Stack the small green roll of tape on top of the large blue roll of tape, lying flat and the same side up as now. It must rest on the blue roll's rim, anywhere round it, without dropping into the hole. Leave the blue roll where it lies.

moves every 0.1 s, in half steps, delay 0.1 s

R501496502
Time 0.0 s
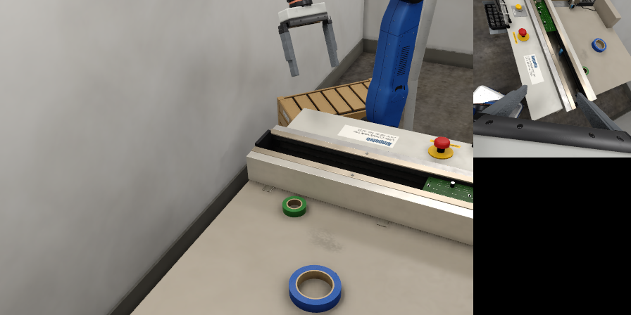C535 R541678596515586452415487449128

R497498483500504500500
R487504454502512499488
R478510425501520497500
R471512405501528497489
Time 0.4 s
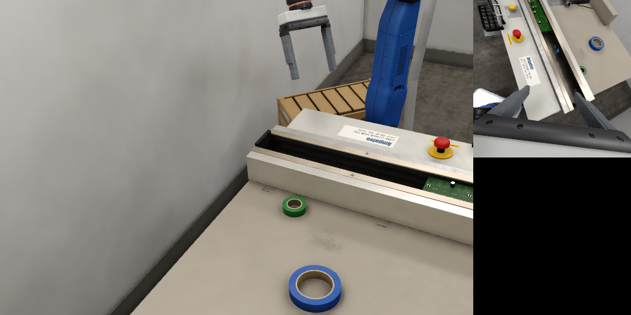C535 R539679587512587452411488456116

R471512396501534497500
R468514393501536495488
R468518393501538495500
R468520396500538496488
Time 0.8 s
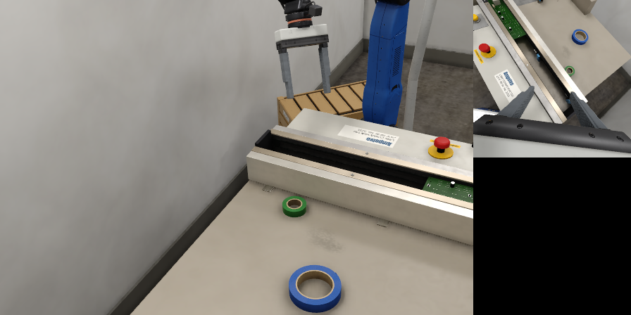C535 R532683565504588452402493480092

R469524397500540496500
R470528399500540496500
R471536401502538496500
R470542404501538497500
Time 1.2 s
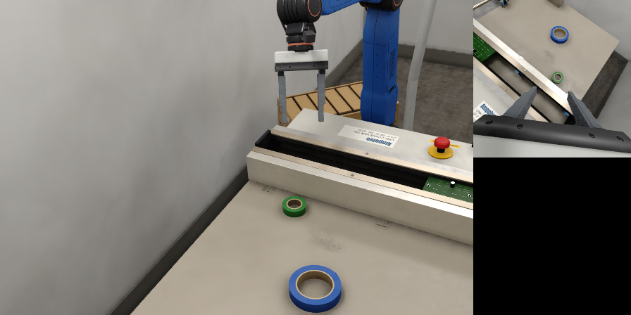C535 R525690544494589454400497508080

R472554410501536497500
R474562418500534496500
R478574429501528497500
R482584443499520498500
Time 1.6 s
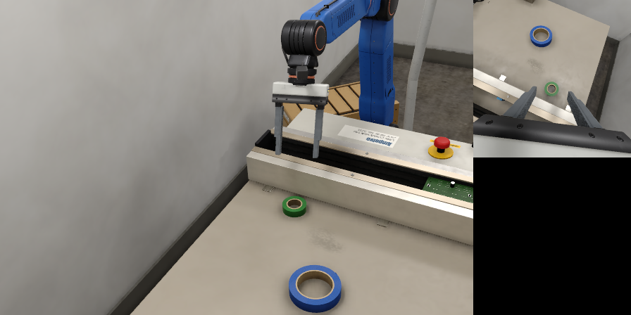C535 R519704526486590459405500531080

R490582460500512500500
R493570476
R498550489498502501500
R501530497
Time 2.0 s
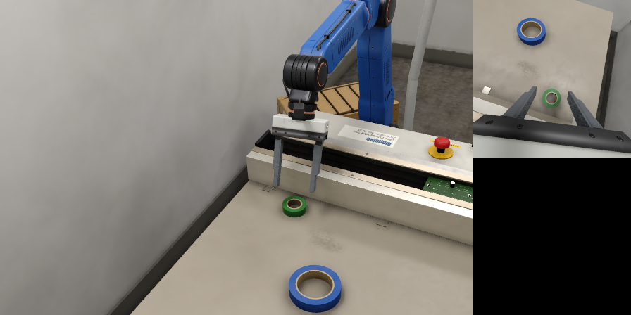C535 R517720519484590460407500537080

R500514500
R500508500
R501502502
R501498502
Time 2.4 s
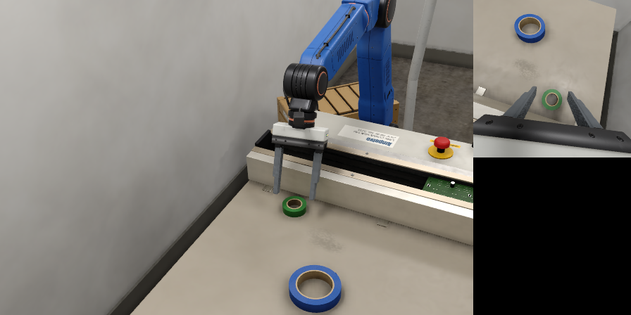C535 R517723519484590459407500537080

R501496502
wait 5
R502492503
R503490505
hold
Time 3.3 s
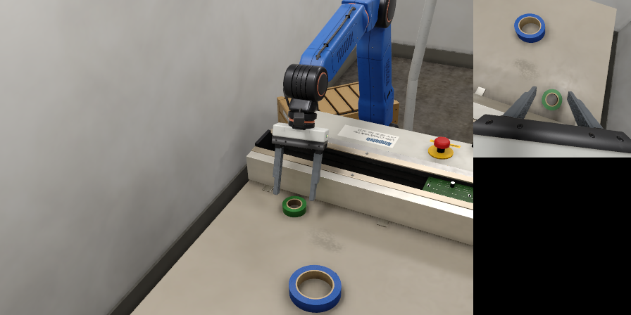C535 R517723519484590459407500537080

hold
hold
R500514504
R498532508
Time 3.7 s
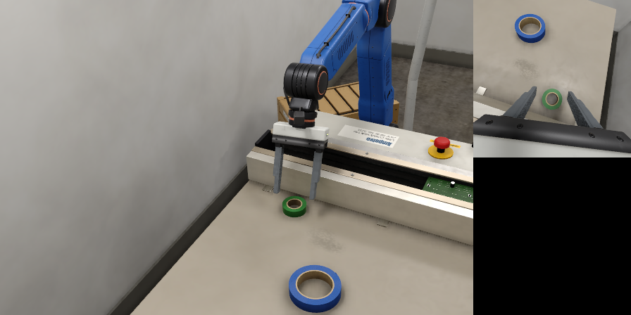C535 R517724519484590459407500537080

R498544508
R498542508
R500534507
R500522504
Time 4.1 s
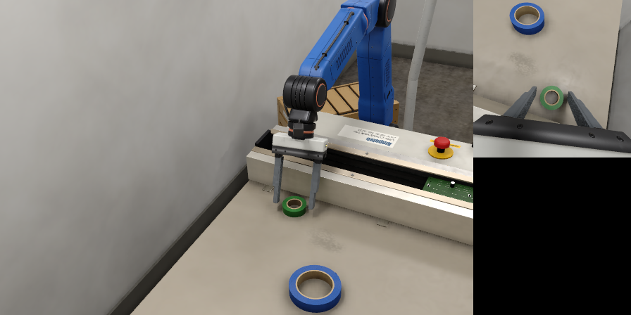C535 R516733520484590459407500537080

R502510503500498500500
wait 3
R501496502500500500460
R501496502500500500460
R501494502500500500460
R501494502
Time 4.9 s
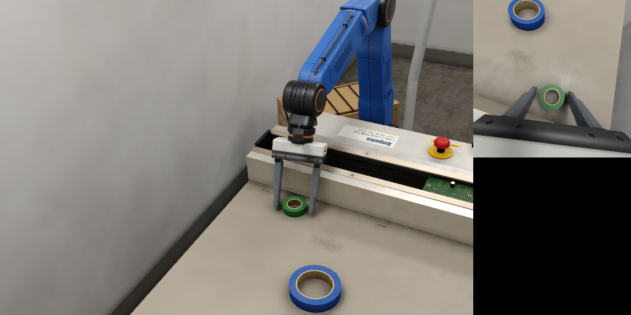C535 R516735520484590459407500536080

hold
R501496502500500500460
R501496502500500500490
R501496502500500500490
R501496502500500500490
hold
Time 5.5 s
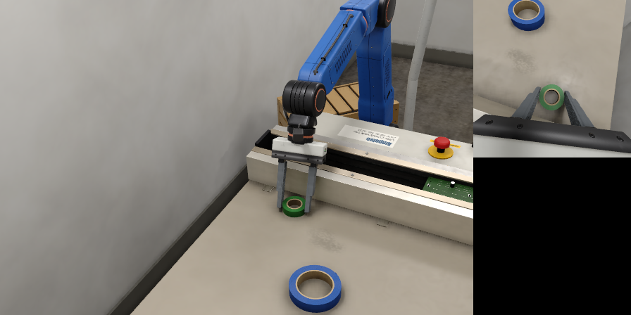C535 R516735520484590459407500536061

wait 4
R499474491
R496454477
R495442452500498500500
R496442430498496501500
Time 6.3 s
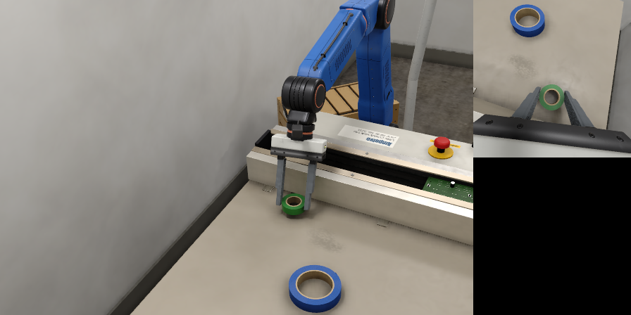C535 R515728515484590459407500536061

R498452410498492501500
R498462399497490499500
R496474393497490499500
R498480392498490501500
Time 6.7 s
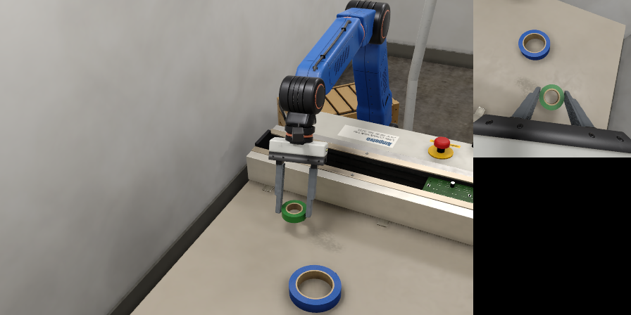C535 R514720495487590459405500530061

R501488392498490501500
R501496392497490499500
R500504400497490499500
R500510411498492501500
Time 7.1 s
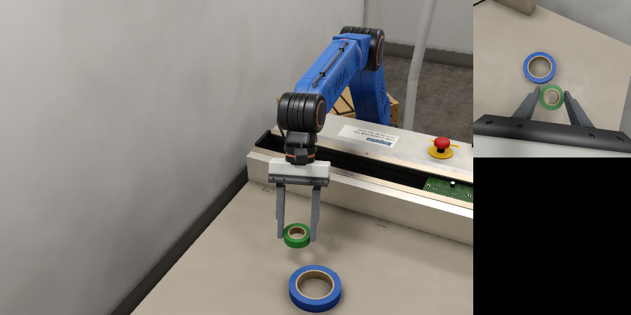C535 R514720472490590458403500523061

R499512433
R501512455497498499500
R501506478
hold
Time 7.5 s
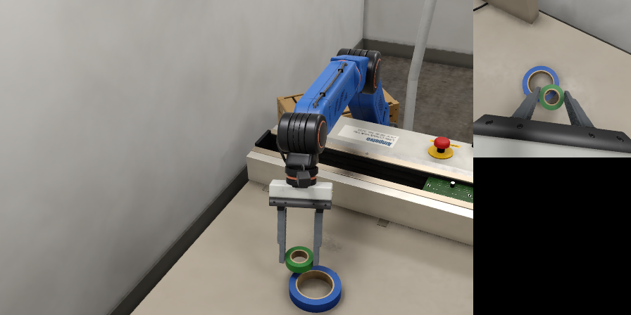C535 R513723462491590457402500521061

hold
hold
R510504497501500502500
R516510492
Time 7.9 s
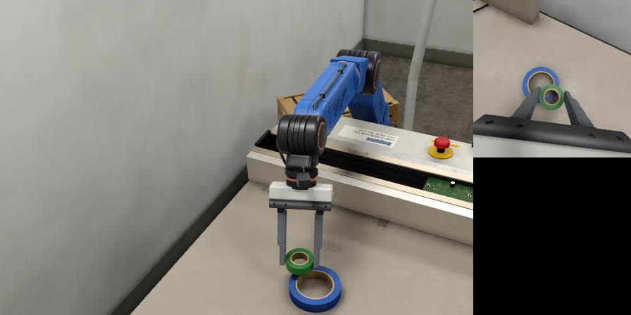C535 R514724461491590457402500520061

R516516492501498502500
R511514498
R507510500
R504506502
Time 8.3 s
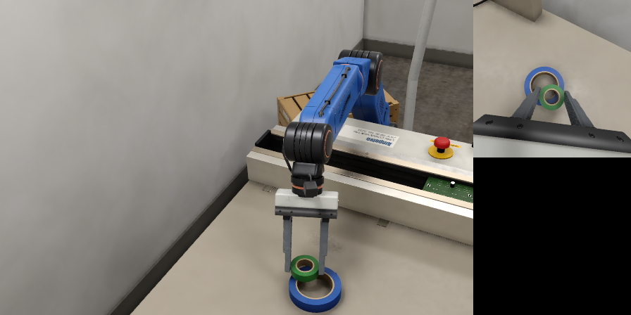C535 R516728460491590458402499520061

hold
hold
hold
R501496502500500500539
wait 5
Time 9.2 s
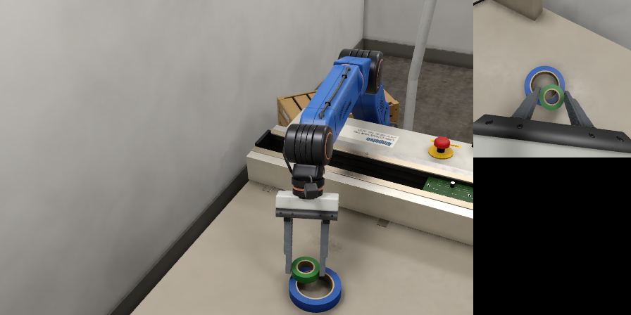C535 R516729460491590458402500520061

hold
hold
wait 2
R503484505
R507462512
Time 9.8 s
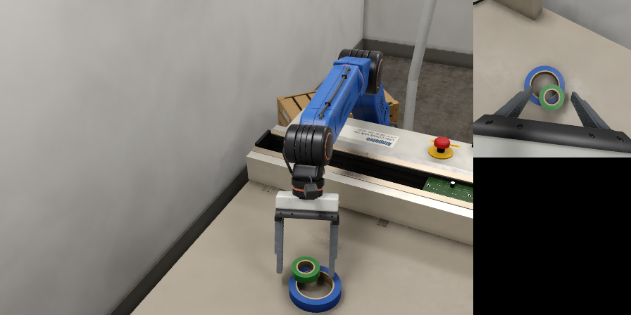C535 R516729460491590458402500520100

R512440523
R514426536
R518420545
R520422549
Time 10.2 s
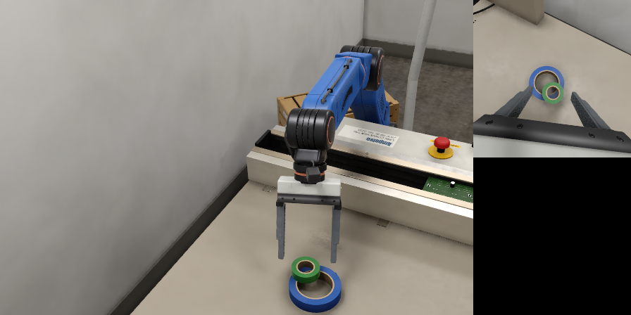C535 R519717465491590457402500520100

R521432546
R517446541
R513462530
R507480515
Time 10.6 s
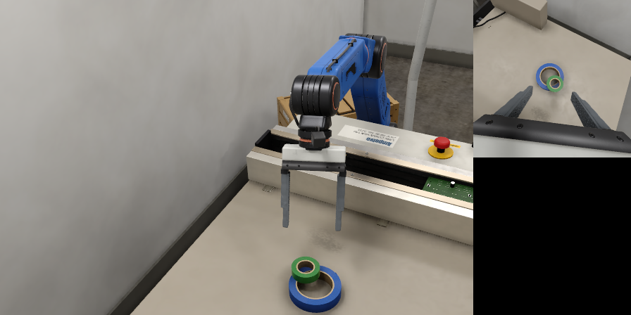C535 R523705474491590457402499520100

hold
hold
hold
hold
